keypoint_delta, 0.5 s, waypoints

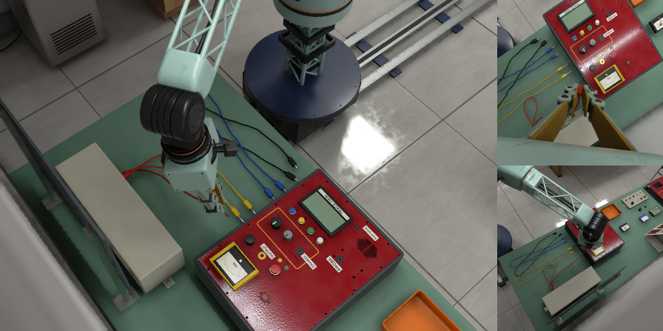R -65 1139 566, 17 99 -1, -5 0 -100, 12. Base. Camera 1356, 1 87 50, 100 -1 0

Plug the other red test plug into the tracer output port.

R617480472389493469405493494 B500500500
